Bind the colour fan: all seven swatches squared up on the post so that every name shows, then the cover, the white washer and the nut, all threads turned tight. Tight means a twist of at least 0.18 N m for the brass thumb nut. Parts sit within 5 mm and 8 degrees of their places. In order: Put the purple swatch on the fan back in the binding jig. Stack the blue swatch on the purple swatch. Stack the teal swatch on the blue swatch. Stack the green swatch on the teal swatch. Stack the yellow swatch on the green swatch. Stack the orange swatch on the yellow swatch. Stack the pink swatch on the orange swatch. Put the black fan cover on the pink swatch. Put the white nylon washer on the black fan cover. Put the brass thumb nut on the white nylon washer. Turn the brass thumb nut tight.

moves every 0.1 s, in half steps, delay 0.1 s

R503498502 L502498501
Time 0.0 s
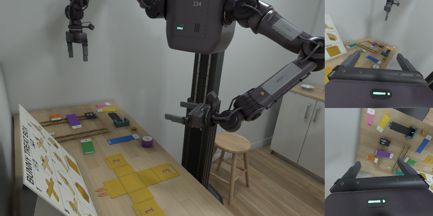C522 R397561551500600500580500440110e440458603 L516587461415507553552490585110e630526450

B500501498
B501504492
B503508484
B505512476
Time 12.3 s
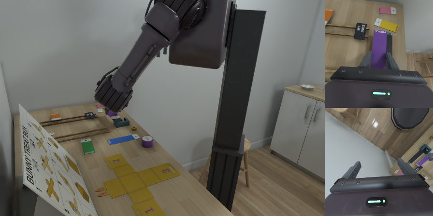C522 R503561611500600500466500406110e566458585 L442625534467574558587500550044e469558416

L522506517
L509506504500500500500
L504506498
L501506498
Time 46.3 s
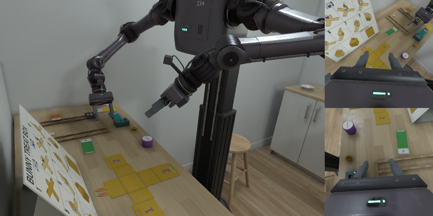C522 R437623505531574441411500454063e456532597 L495574423432571520528500596059e616511406

R465508406499506502500
R467512410
R471520415502504501500
R477528431502504501500e484506409
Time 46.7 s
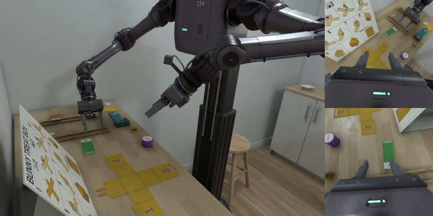C522 R430626484529574439410500457063e452540578 L495574423432571520528500596059e616510406

R485532458e487498431
R491524482499502502500e493498457
R498510496
hold
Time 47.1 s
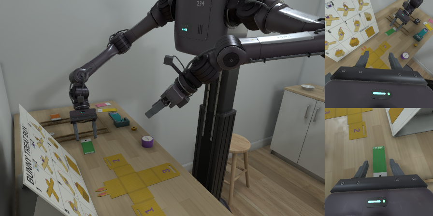C522 R425633473528574439409500459063e450540563 L495574422432571520528500596059e617510406

hold
hold
R502500501
hold
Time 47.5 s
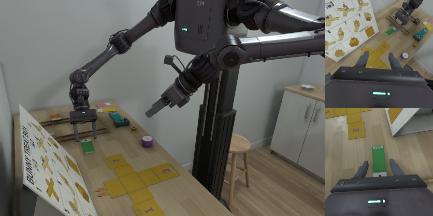C522 R425633473527574439409500459063e450540563 L495574423432571520528500596059e617510406

hold
hold
R504510498
R506522495501500498500e499498470
R507522493e496496471
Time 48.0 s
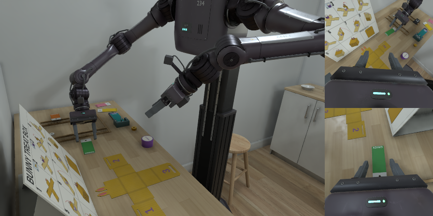C522 R426634473527574439409500459063e450541562 L495574423432571520528500596059e617510406

R505514493e499500477
R504506498e502502487
R503500502e501500491
hold
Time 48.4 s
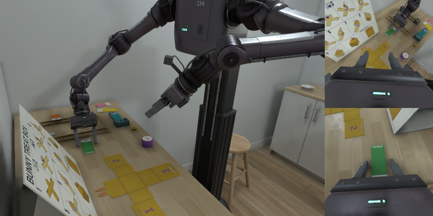C522 R426638471528575439409501459063e450540559 L495574422432571520528500596059e617510406

hold
hold
R502500501500500500469
hold
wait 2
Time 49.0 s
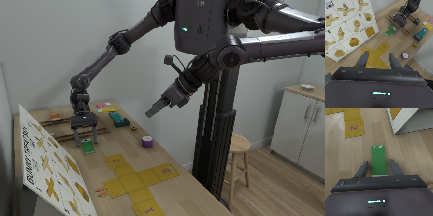C522 R426638472528574439409500459063e450540559 L495574423432571520528500596059e616510406

hold
hold
R506488502500502500500
R511466498500506500500
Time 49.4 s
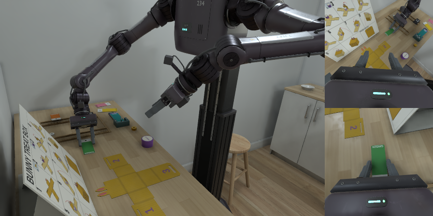C522 R426638472527575439409500459044e450540558 L495574423432571520528500596059e616510406

R519452494500514500500
R534452489500524500500
R543460483500530500500
R545472480499534502500
